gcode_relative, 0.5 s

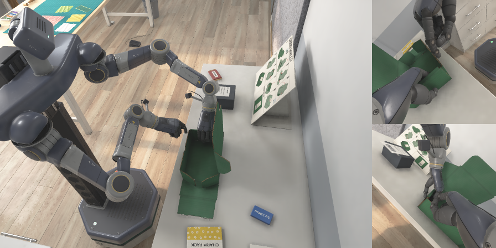R 457 91 82, 23 6 -97, 94 24 24, 0, tips 33 77 95, 25 87 126, 5 40 64, -10 38 59, -22 38 55. L 567 152 25, 0 4 -100, 7 100 4, 4, tips 16 -52 120, 21 -72 125, 4 -70 125, -12 -70 121, -27 -84 110. Base. Camera 726 -608 973, -20 64 -74, 97 21 -8

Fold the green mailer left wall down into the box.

T1 G91 G1 X-17.3 Y-0.7 Z-40.6 A4.4 B-14.9 C-7.9 S0.0
T1 M100 (index) 2.6 19.3 -4.6
T2 G91 G1 X0.0 Y0.0 Z0.0 A0.0 B0.0 C0.0 S0.0
T2 M100 (thumb) 0.2 2.3 1.3
T2 M100 (index) 0.1 -1.4 -0.1
